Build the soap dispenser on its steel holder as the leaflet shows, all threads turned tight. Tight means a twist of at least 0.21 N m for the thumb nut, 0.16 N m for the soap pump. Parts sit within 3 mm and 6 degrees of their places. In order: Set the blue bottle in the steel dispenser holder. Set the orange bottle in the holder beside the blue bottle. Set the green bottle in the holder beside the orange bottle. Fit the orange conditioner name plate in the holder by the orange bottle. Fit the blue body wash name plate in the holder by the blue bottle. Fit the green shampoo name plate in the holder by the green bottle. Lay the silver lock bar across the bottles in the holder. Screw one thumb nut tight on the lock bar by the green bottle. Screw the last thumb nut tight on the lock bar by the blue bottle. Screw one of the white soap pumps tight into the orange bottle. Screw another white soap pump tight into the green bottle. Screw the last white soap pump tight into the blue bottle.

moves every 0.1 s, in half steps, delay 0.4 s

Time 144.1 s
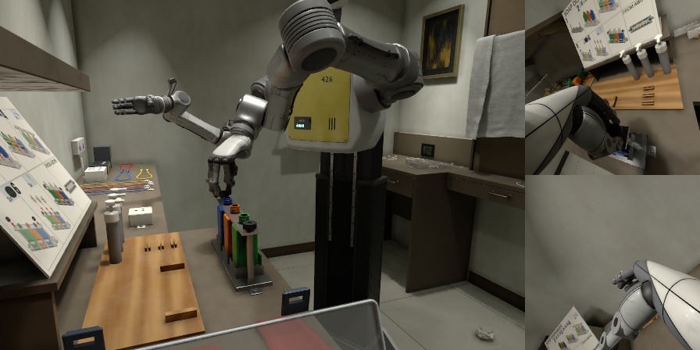C512 R388499553499504400400508501104t509490633i525612635m507613635r489613631e477546637 L474557467500600500555500583019t516467634i525431635m506432635r488453560e523472414

Lt500467486
L503500500500520500500t500468487i497516494m499515494r500499499
L503500500500562500500t500470488i498515495m499513494e538482467
L503500500500598500500t499473490i498513496m499512495
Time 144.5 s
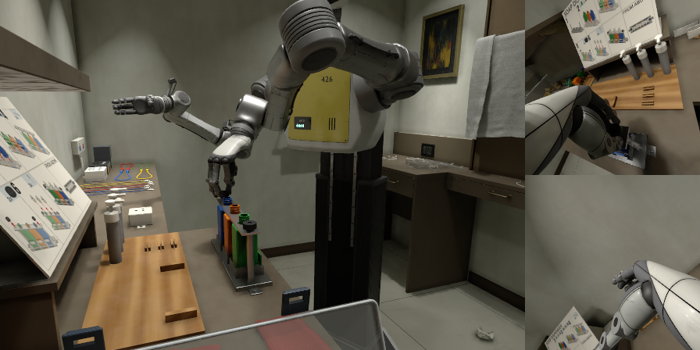C512 R388499553499504400400508501104t509490633i525612635m507613635r489613631e477546637 L474557467500600500555500583018t516467634i526432635m507433635r489454561e523472414

L503498500500612500500t498475491i498511496m500511495e584480437
L501500498502616501500t498477492i498510497m500510496e590478439
L501500498502616501500t498479493i498510497m500509497
L503498500502614501500t498480493i498509497m500508497
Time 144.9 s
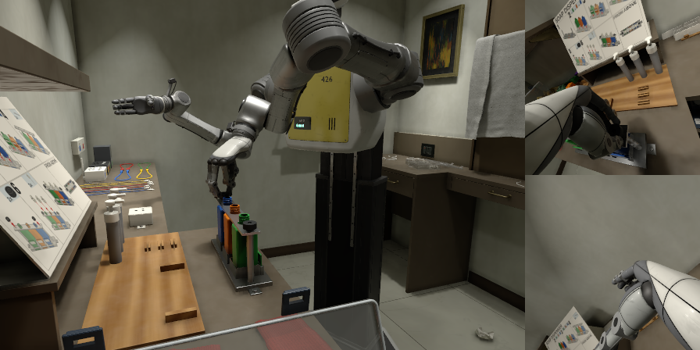C512 R388499553499504400400508501104t509490633i525612635m507613635r489613631e477546637 L474558467500600500570500572017t516467634i526433635m507433635r489453560e526471411

L503500500502614501500t498480494i498509497e526438503
L501500498501614498500t497481494
L500500500501616498500t498478492
L500498500501614498500t498477492i497510497m500509496
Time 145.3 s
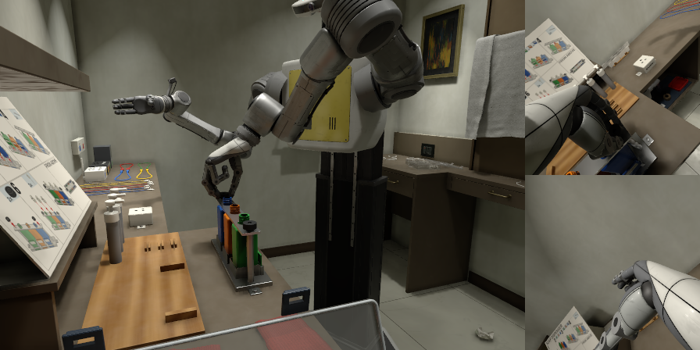C512 R389499552499504400400508501104t509490633i525612635m507613635r489613631e477546637 L474558467500600499599500489018t516467634i527433635m507433635r489453560e545464399

L501498498501614498500t498476492
L500500500500614500500t499474491i498511496m499510496
L502498501500616500500t498475491i498512496e423520564
L502498501498616499500t498475491e437554536
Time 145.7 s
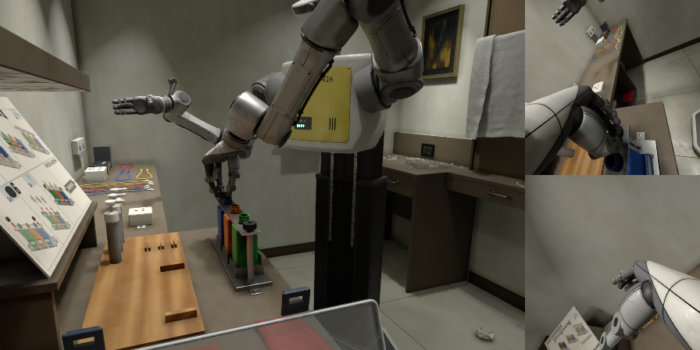C512 R388499553499504400400508501104t509490633i525612635m507613635r489613631e477546637 L474558467499600499560500420018t516468634i527433635m507433635r489453560e537447411

L500500500497614497500t498475491e438560537
L500500500497614497500t498475491
L502500504498614499500t498476491e445552548
L502500504498614499500t498476491e456560534
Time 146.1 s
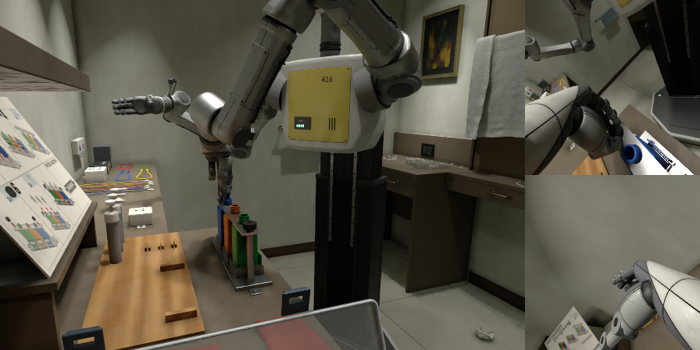C512 R388499553499504400400508501104t509490633i525612635m507613635r489613631e477546637 L474558467498600501493500400018t516467634i526433635m506434635r489453560e526445422

L502500501498614499500t498476492
L502500501497614500500t498476492
L502500504497614500500t498476492
L503500503497614500500t497477492
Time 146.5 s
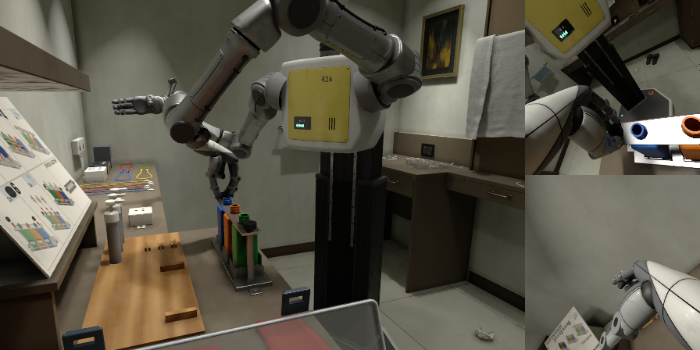C512 R388499553499504400400508501104t509490633i525612635m507613635r489613631e477546637 L474558467499600500423500437018t516467634i526432635m506434635r489453560e515455429

L502500501497614500500t497478492i498511496
L504500501497614500500t497478492m501509496e492472538
L504498501497614500500t497478492e502472520
L503500500500614500500t497477492
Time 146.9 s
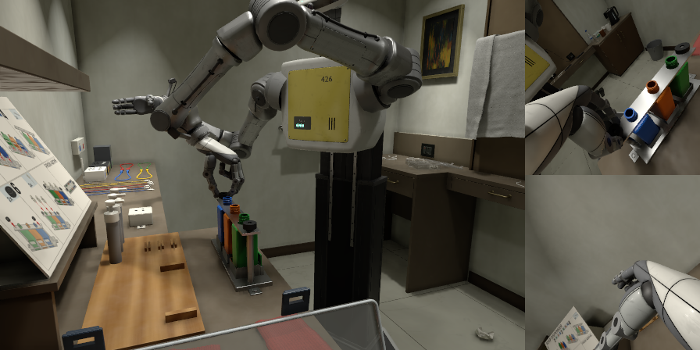C512 R388499553499504400400508501104t509490633i525612635m507613635r489613631e477546637 L474558467499600501402499522017t516467634i526432635m506433635r489453560e507456442

L503498500500614500500t497476491m500510496
L503498500497612500500t497475491i497512497
L500500500499612502500t498474490i497512496
L501502498500614500500t497475491i497513496e527456489
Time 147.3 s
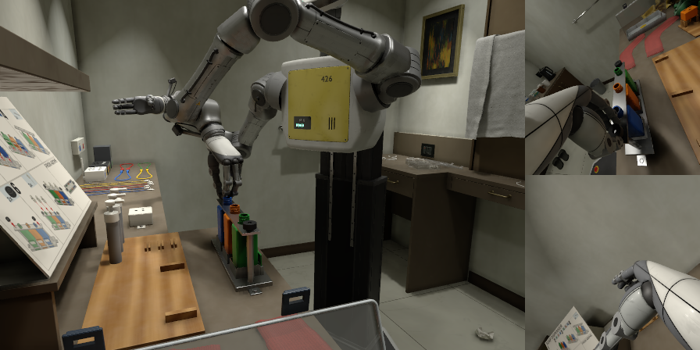C512 R388499553499504400400508501104t509490633i525612635m507613635r489613631e477546637 L474558467500600500441500581018t516467634i526433635m507433635r489453560e506452447

L501502498503614500500t497477492
L501498498502614501500t497477492i498511496
L501498498502612501500t497478492m499509496e542472452
L503500500500612500500t497478492
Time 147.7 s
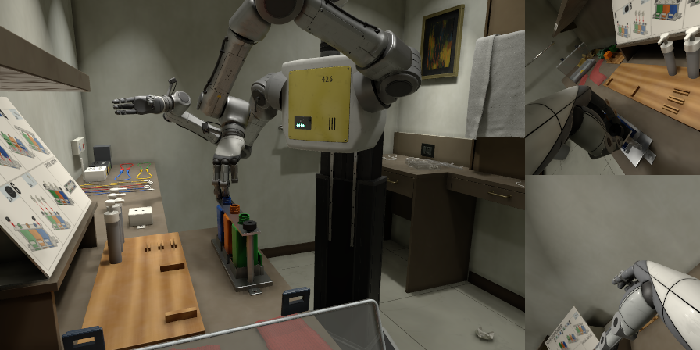C512 R389499553499504400400508501104t509490633i525612635m507613635r489613631e476546637 L474558467500600499528501596018t516467634i526432635m507433635r489453560e512440447

L502500501500612500500t497478492
L503498500502592501500t497476491i498512496m500510496e537490458
L504498498502550501500t497473490i498513496m500511496
Lt497473490
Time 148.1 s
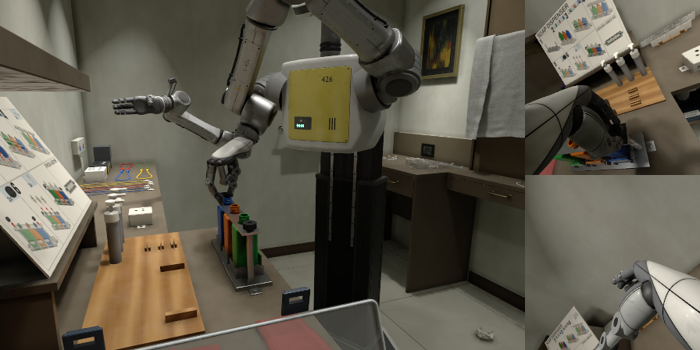C512 R389499552499504400400508501104t509490633i525612635m507613635r489613631e477546637 L474558467500600500589500545018t516467634i526432635m507433635r489453560e520434438

Lt497474490m500512495
Lt497474490
Lt498485496i498507498m500506498
Lt500499500i500501500m500501500
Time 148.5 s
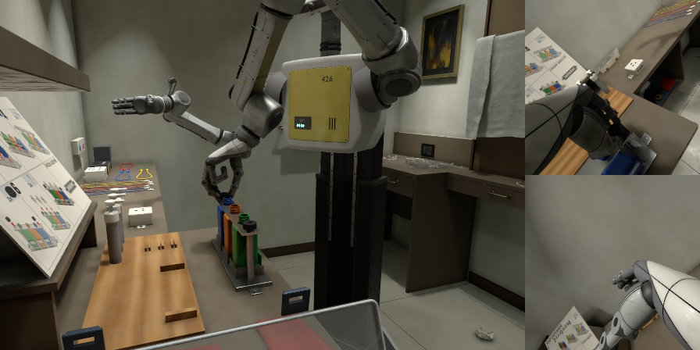C512 R389499552499504400400508501104t509490633i525612635m507613635r489613631e477546637 L474558467500600500600500494017t516466634i527432635m506433635r489453560e525432433

Lt500501500i500499500m500499500
hold
Lt500500499i500499500m500499500
Li500499500m500499500
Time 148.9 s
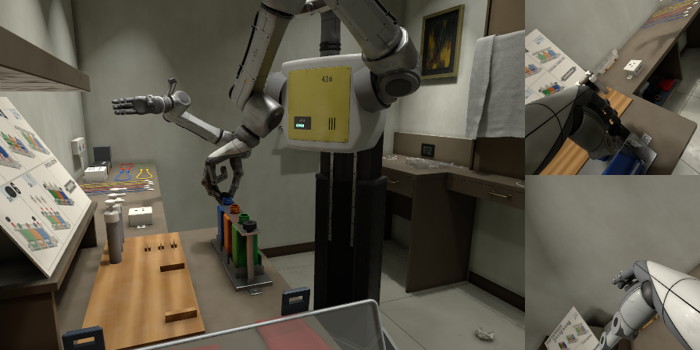C512 R388499553499504400400508501104t509490633i525612635m507613635r489613631e477546637 L474558467500600500600500494019t516467634i527432635m506433635r489453560e526432432

Lt499504500i500496500m500495500
Lt499506501i499494500m500493500r500502505
Lt499505501i499496500r500503507
Lt500502500m500498500r500503507
L502492501i499500500r500501506
L502474501t500499500
L502468501500480500500r500500503
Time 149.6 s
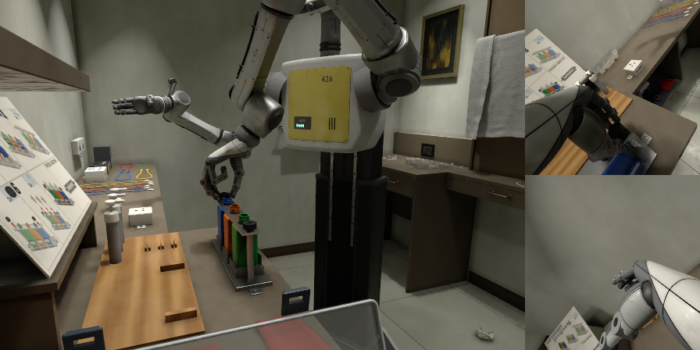C512 R388499553499504400400508501104t509490633i525612635m507613635r489613631e477546637 L474558467500600500600500494031t515473634i527426635m506426635r489454563e526432432

L503478500500440500500
L503494500500406500500e461502556
L503500500500390500500
L502500501498388499500e449518567
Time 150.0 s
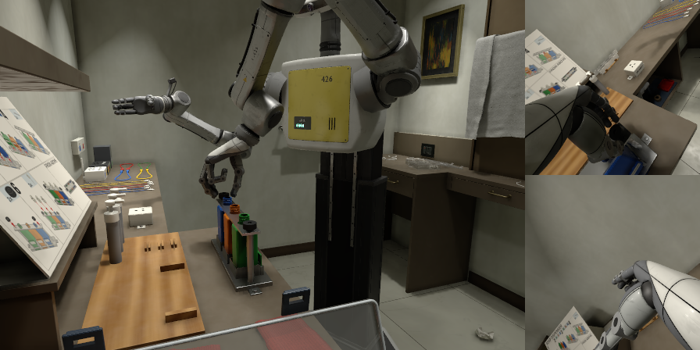C512 R388499552499504400400508501104t509490633i525612635m507613635r489613631e477546637 L474555467500600500600500495032t515473634i526425635m506425635r489456570e527428435

L503498500498388499500
L503500500500388500500e458544525
L503500500500390500500e463560501
L503500500498390499500
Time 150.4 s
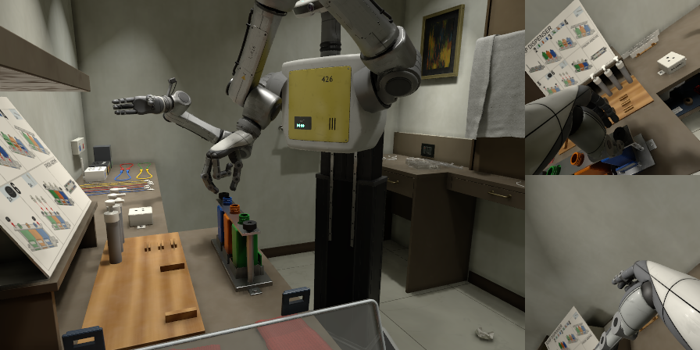C512 R388499553499504400400508501104t509490633i525612635m507613635r489613631e477546637 L474554467500600501582500557032t515473634i526425635m506425635r489456571e519430446

L503500500498388499500
L503500503500388500500
L504500501500390500500
L503500500500390500500
